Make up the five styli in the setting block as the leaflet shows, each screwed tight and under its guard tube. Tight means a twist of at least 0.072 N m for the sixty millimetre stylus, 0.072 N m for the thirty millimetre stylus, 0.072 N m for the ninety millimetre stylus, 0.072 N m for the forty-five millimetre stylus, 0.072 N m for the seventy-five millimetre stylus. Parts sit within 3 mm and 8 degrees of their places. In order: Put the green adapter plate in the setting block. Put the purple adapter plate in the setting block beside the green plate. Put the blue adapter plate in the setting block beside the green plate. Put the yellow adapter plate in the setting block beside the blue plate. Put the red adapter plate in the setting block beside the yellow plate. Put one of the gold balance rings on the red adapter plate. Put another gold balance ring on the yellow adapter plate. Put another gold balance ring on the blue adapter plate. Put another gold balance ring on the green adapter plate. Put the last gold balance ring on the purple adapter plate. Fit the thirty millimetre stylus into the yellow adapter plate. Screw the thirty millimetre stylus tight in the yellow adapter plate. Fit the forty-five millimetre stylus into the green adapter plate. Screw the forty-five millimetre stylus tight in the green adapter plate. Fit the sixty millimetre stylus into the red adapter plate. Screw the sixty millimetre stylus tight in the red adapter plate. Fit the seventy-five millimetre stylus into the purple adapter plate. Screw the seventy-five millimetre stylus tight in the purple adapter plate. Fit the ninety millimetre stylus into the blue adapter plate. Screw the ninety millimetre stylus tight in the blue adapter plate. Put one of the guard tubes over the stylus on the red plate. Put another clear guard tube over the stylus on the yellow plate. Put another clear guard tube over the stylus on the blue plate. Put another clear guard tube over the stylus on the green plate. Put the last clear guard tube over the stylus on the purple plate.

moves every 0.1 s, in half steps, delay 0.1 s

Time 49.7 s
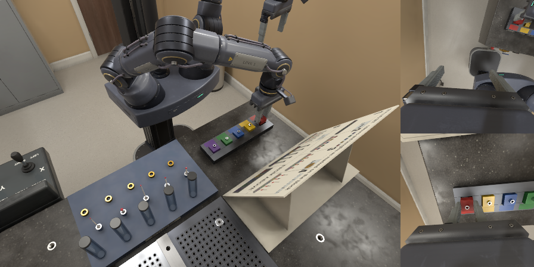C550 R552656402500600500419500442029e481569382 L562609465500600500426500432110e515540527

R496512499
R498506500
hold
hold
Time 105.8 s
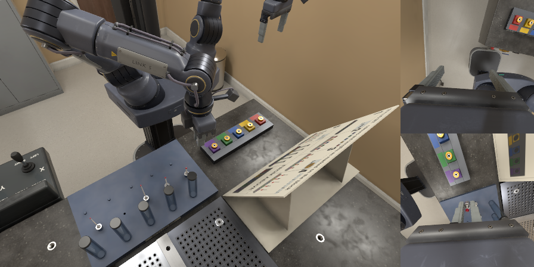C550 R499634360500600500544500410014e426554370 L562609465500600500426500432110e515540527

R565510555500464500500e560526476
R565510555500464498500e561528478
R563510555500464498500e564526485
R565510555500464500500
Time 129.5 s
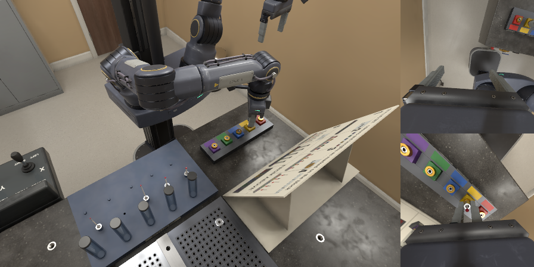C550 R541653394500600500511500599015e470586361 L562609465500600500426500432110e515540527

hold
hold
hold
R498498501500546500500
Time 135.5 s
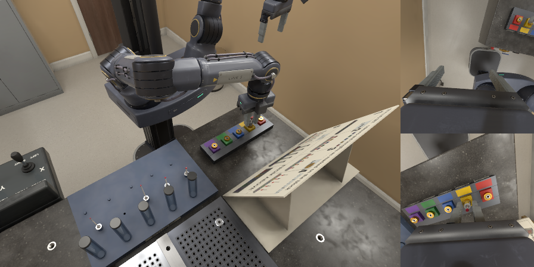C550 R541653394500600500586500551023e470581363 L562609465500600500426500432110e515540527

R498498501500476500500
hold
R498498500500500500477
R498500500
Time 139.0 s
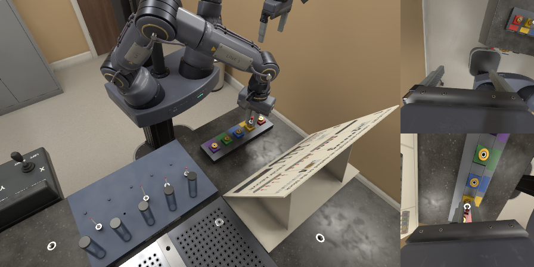C550 R541653394500600500428500570015e473555391 L562609465500600500426500432110e515539527

R498500501500550500500
R496498499500532500500
R496498501500520500500
hold
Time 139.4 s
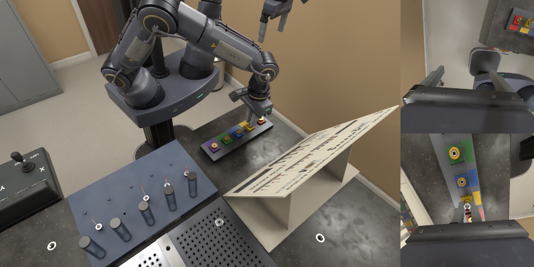C550 R541654394500600500457500591015e473555392 L562609465500600500426500432110e515540527

hold
hold
hold
hold
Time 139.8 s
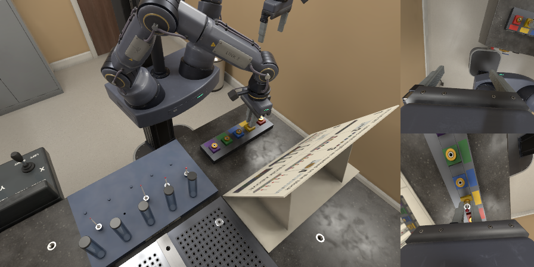C550 R541653394500600500459500591014e473555392 L562609465500600500426500432110e515540527

R498498500
R498498500500508500500
R498500500500524500500
R498500501500530498500e503492519
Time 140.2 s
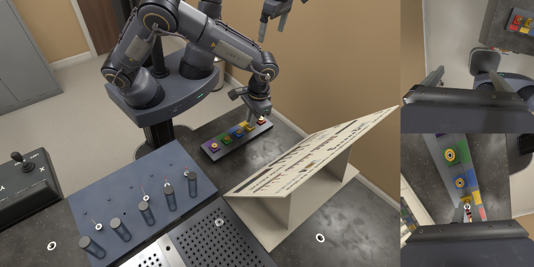C550 R541654394500600500467500594015e474555393 L562609465500600500426500432110e515540527

R498500501500524500500
R498498501500514500500
R498498501500506500500
hold
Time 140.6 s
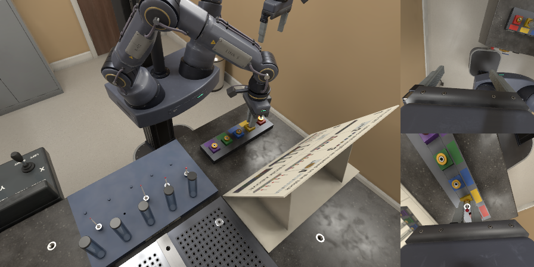C550 R541654394500600500478500598014e474554396 L562609465500600500426500432110e515540527

hold
R498498501500502500511
hold
hold
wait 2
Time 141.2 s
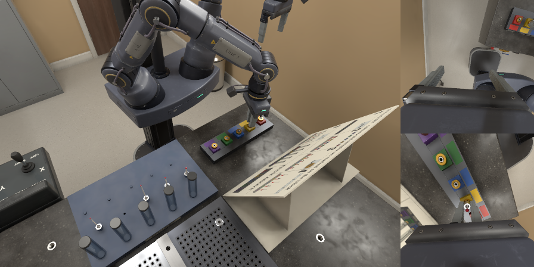C550 R541653394500600500479500598026e474554396 L562609465500600500426500432110e515540527

hold
R497494497500492500500
R496484499500476500500
R498472500500466500500
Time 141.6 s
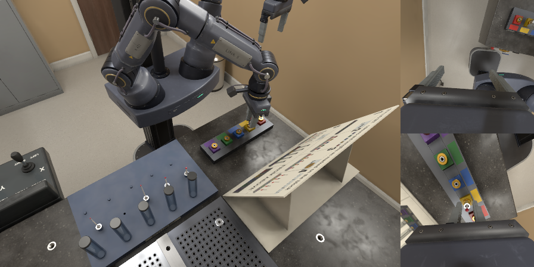C550 R541652394500600500470500596025e473553395 L562609465500600500426500432110e515540527

R498460500500464500500
R493448496500462498505
R484444488500464498500
R471450476500464500500
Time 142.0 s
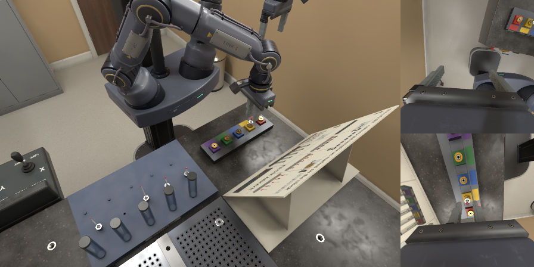C550 R539642393501600500445500584025e468550394 L562609465500600500426500432110e515540527

R459464465500462502500
R450478459500464500500
R447486456500464500500
R447494456500464500500
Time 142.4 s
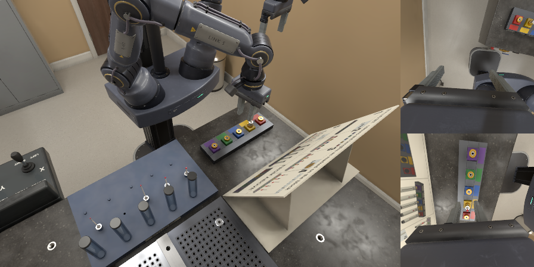C550 R530636384500600500424500565030e457547389 L562609465500600500426500432110e515540527

R447498456500464500500
R447500456500464500500
R447500456500464502500
R448502454500464502500
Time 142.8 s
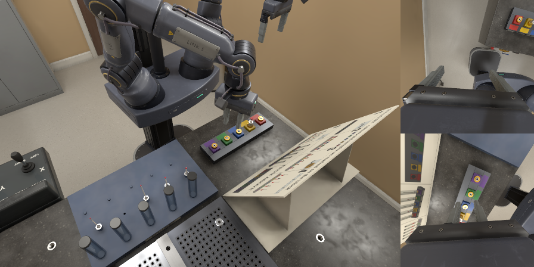C550 R518636374500600500409500542030e447546386 L562609465500600500426500432110e515540527

R446502454500462500500
R445502455500462500500
R447500456500464500500
R447502456500464500500
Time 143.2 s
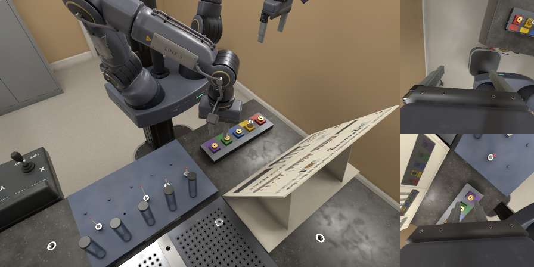C550 R507637364500600500401500514030e438545383 L562609465500600500426500432110e515540527

R448502454500464500500
R449502456500464502500
R449504456500464502500
R447508456500462500500
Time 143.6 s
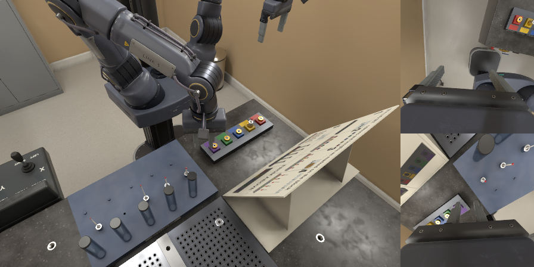C550 R496638354500600500401500487030e431545382 L562609465500600500426500432110e515540527

R449512456500462500500
R457518465500464500500
R466526473500464500500e483512484
R477526484498464500500e488512483
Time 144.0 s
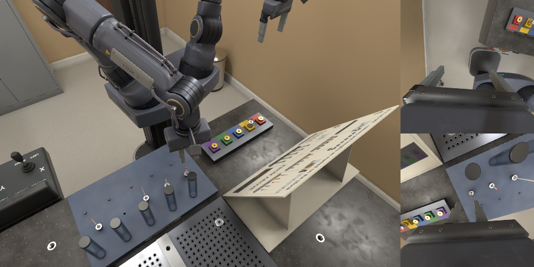C550 R486642346500600501409500460030e426546379 L562609465500600500426500432110e515540527

R490522491498462500500
R498514500500470500500
R498508501
hold
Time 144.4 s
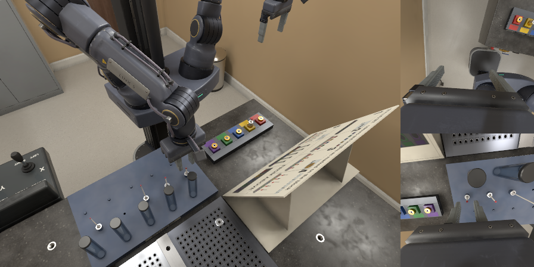C550 R485646345500600500419500442030e425548377 L562609465500600500426500432110e515540527

hold
hold
R500500500
hold
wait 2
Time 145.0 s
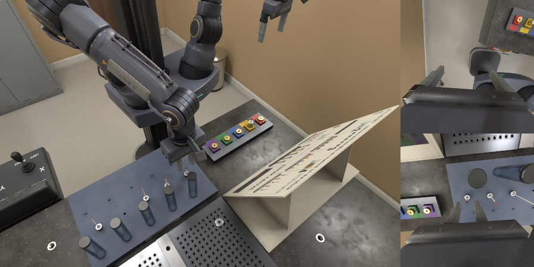C550 R485646345500600500418500442030e425548377 L562609465500600500426500432110e515540527

hold
hold
R499498504
hold
R500498502
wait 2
R500514502
R500532502
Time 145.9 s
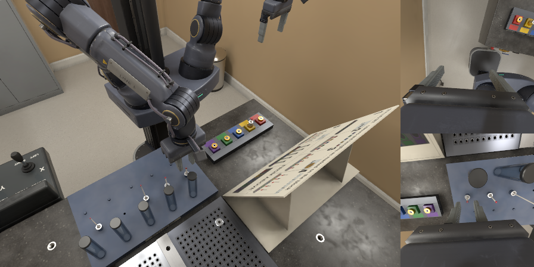C550 R485646345500600500418500442030e426548377 L562609465500600500426500432110e515540527

R498548501
R498554500
R500544500
R500530502
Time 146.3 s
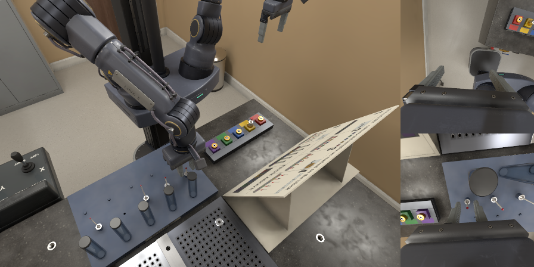C550 R486657345500600500418500442030e429552372 L562609465500600500426500432110e515540527

R498514501
R498504501
hold
R500498502500500500470
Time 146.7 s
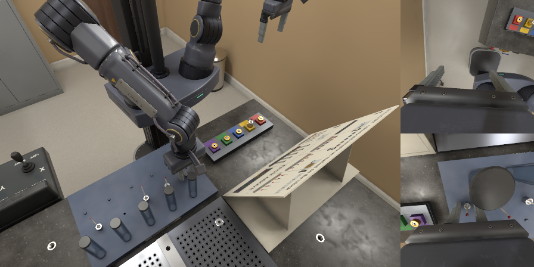C550 R485660345500600500418500442030e430553371 L562609465500600500426500432110e515540527

R500498502
hold
hold
hold
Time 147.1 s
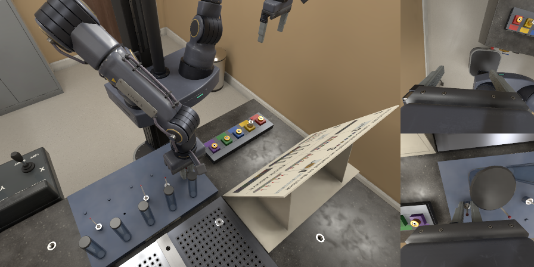C550 R485660345500600500418500442015e430553371 L562609465500600500426500432110e515540527

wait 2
R500494502
R500490502
R498486501
R498482501
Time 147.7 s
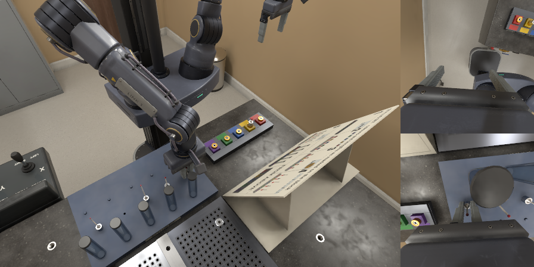C550 R485659345500600500418500442014e429552372 L562609465500600500426500432110e515540527

R500478500
R500474500500496500500
R501472504500484500500
R503470505500470500500
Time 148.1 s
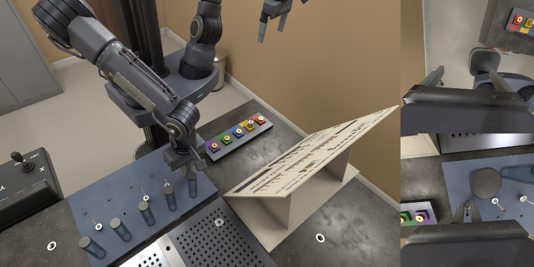C550 R486654345500600500420500440014e428550374 L562609465500600500426500432110e515540527

R506468508500464500500
R509468513500464500500
R513470515500464500500
R518472519500462500500
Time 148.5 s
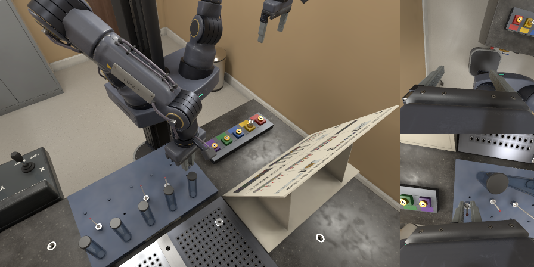C550 R487647347500600500439500421014e426549376 L562609465500600500426500432110e515540527

R521478522500464500500
R521482524500464500500
R522486526500464500500
R522488526500462500500
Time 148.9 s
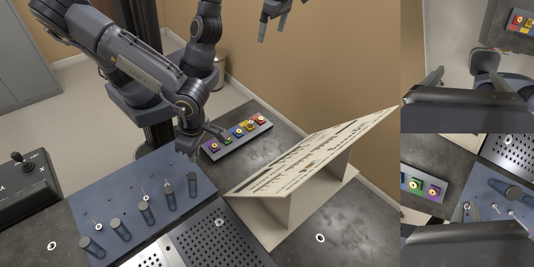C550 R492643352500600500463500407014e427549376 L562609465500600500426500432110e515540527

R524490527500462500500
R524492527500464500500e509508490
R524496527500464500500
R524498527500464498500
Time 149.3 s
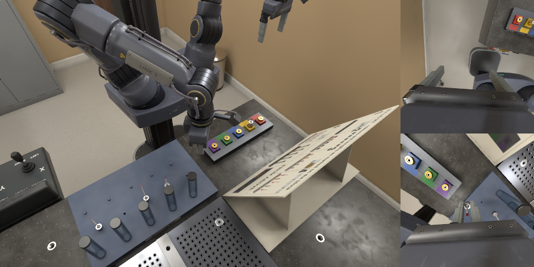C550 R498641357500600500491500400014e429550375 L562609465500600500426500432110e515540527

R526498527499464498500
R524498529500462500500
R524498529500462500500
R524500527500464500500
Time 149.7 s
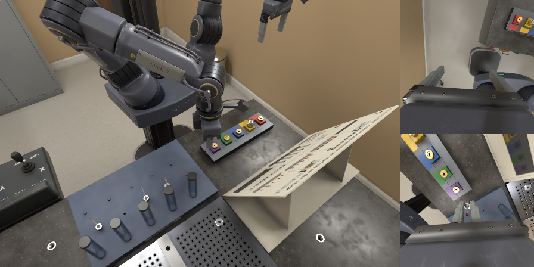C550 R504641363500600500519500402014e433551373 L562609465500600500426500432110e515540527

R524500527500464500500
R526500527500464500500
R524500527500464500500
R524502527500462500500
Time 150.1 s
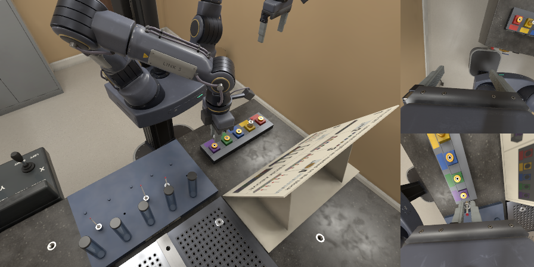C550 R509641369500600500545500411014e438553372 L562609465500600500426500432110e515540527

R522502526500464498500
R522504526500464498500
R521504524500464500500
R519506521500464500500
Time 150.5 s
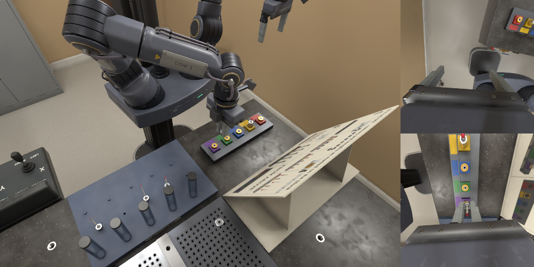C550 R515642374500600500569500427014e443556370 L562609465500600500426500432110e515540527

R516508518500464500500
R511508515498464500500e514516487
R508508510499462498500
R505510505500464498500
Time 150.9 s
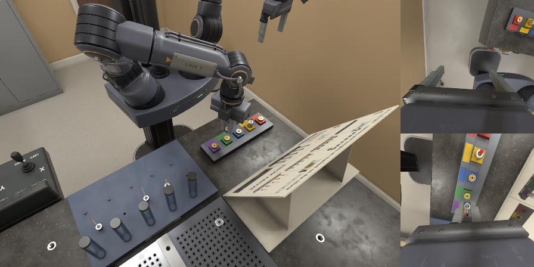C550 R519644378500600500586500449014e446559368 L562609465500600500426500432110e515539527

R501510504500464500500
R498508501500466500500
R498504501500478500500
R498502501
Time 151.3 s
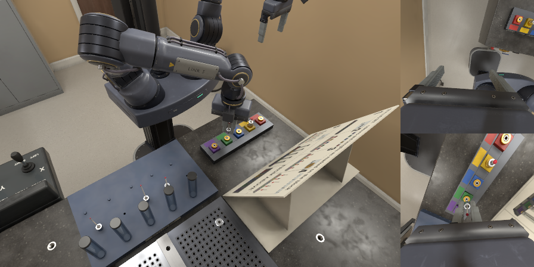C550 R519646378500600500596500473014e446561366 L562609465500600500426500432110e515539527

hold
R498500500
hold
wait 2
R498514501
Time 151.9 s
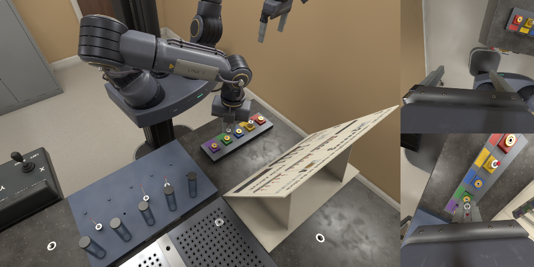C550 R519647378500600500597500474014e446561366 L562609465500600500426500432110e515539527

R496530501
R496530501
R498518501
R500508502
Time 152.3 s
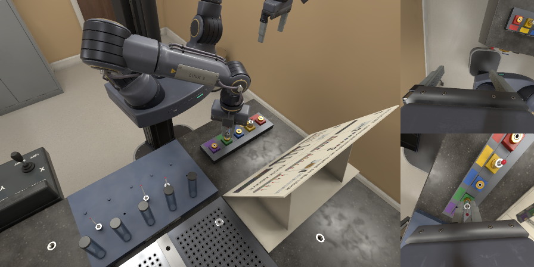C550 R519652378500600500597500474014e448563365 L562609465500600500426500432110e515539527

hold
R498500501
hold
R498500501500506500500
R498500501500542500500
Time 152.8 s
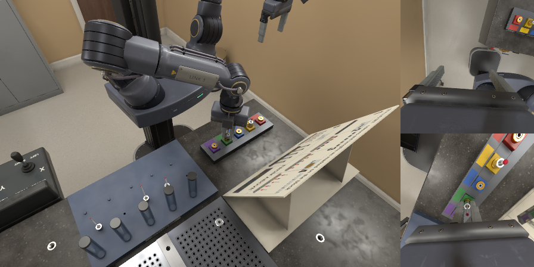C550 R519653378500600500596500473014e448563365 L562609465500600500426500432110e515539527

R498500501500580500500
R498500501500596500500e506484516
R498500501500598500500
R498500501500598500500
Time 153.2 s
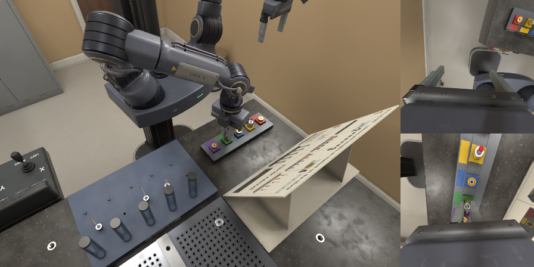C550 R519653378500600500565500424014e449559369 L562609465500600500426500432110e515539527

R498500501500600500500
R498500501500600500500
R498500501500600500500
R498500501500598500500
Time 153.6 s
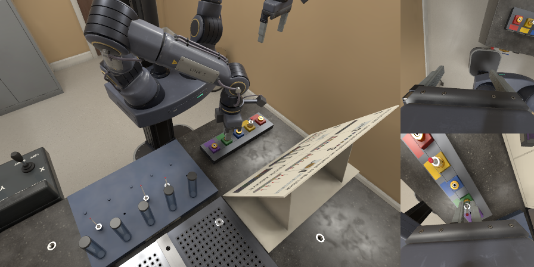C550 R519653378500600499495499400014e451554374 L562609465500600500426500432110e515539527

R498500501500598500500e508490518
R498500501500600500500
R498500501500600498500
R498500501500600498500
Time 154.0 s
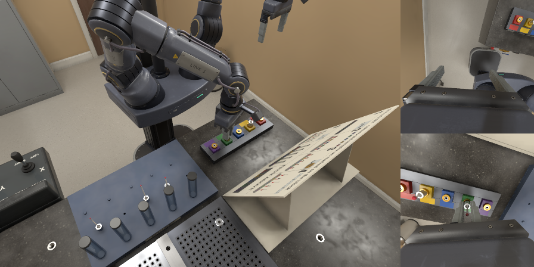C550 R519653378500600500427500431014e453551379 L562609465500600500426500432110e515540527

R498500501500598500500
R498500501502600500500
R500500502500598500500
R500500502500600500500
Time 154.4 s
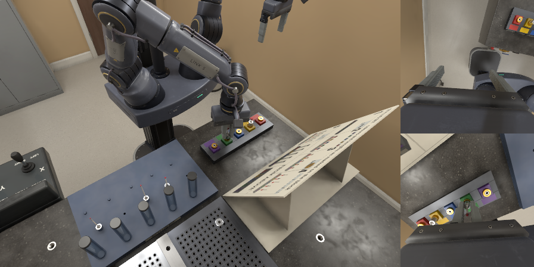C550 R519653378500600500400500499014e455549385 L562609465500600500426500432110e515540527

R500500502500600500500e511492521
R498500501500600500500
R498500501500600500500
R498500501500600500500
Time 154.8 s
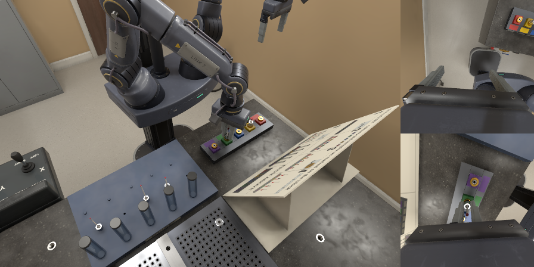C550 R519653378500600500427500568014e458547391 L562609465500600500426500432110e515540527

R498500501500594500510
R498500501500558500508
R498500501500520500500
hold
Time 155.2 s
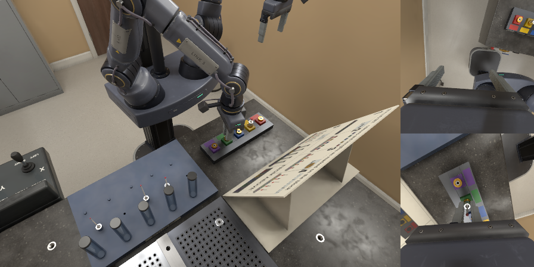C550 R519653379500600500473500596024e460545394 L562609465500600500426500432110e515540527

R498500500500492500500
R498498500500452500500
R498498500500412500500e487508470
R498498500500394500500
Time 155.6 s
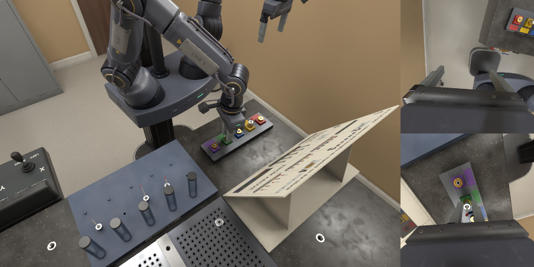C550 R519653379500600500451500587022e458546391 L562609465500600500426500432110e515540527

R498498500500390498500
R500498502500392498500
R498500501500392500500
R498500501500390500500
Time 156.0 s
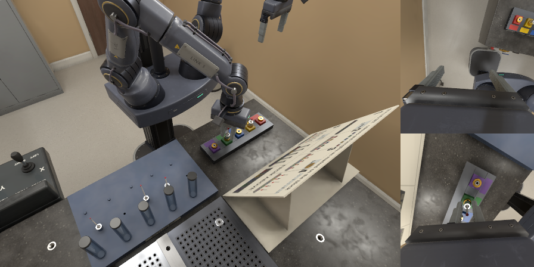C550 R519653379500600500403500523022e455549385 L562609465500600500426500432110e515539527

R498498500500390500500e488516466
R498498500500390500500
R498500500500392500500
R500500502500390500500
